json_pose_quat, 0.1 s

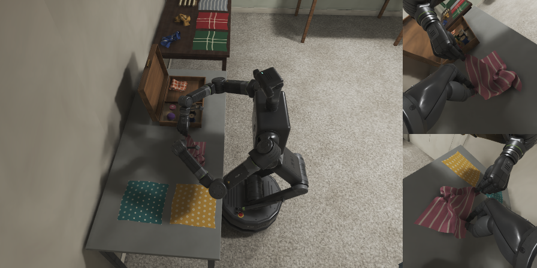R 486 -54 915, 0 0 -100, 7 100 0, 0, tips 14 42 123, 17 56 125, 7 45 63, -10 43 56, -22 42 51. L 486 89 916, 0 0 -100, -8 100 0, 0, tips 13 -41 125, 17 -51 126, 7 -45 63, -10 -43 56, -22 -42 51. Base. Camera 286 1060 2336, 6 -62 -78, -100 -7 -2
{"right": {"position": [0.486, -0.054, 0.915], "rotation": [0.002, -0.037, -0.999, 0.002], "gripper": 0.000, "thumb": [0.014, 0.042, 0.123], "index": [0.017, 0.056, 0.125], "middle": [0.007, 0.045, 0.063], "ring": [-0.010, 0.043, 0.056], "little": [-0.022, 0.042, 0.051]}, "left": {"position": [0.486, 0.089, 0.916], "rotation": [0.001, -0.041, 0.999, 0.000], "gripper": 0.000, "thumb": [0.013, -0.041, 0.125], "index": [0.017, -0.051, 0.126], "middle": [0.007, -0.045, 0.063], "ring": [-0.010, -0.043, 0.056], "little": [-0.022, -0.042, 0.051]}, "base": [0.000, 0.000, 0.000]}

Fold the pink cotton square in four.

{"right": {"position": [0.505, -0.055, 0.897], "rotation": [0.001, -0.036, -0.999, 0.002], "thumb": [0.018, 0.065, 0.112], "index": [0.021, 0.030, 0.112], "little": [-0.021, 0.041, 0.051]}, "left": {"position": [0.506, 0.089, 0.897], "rotation": [0.000, -0.038, 0.999, 0.000], "thumb": [0.018, -0.071, 0.110], "index": [0.022, -0.021, 0.110], "little": [-0.021, -0.041, 0.051]}}
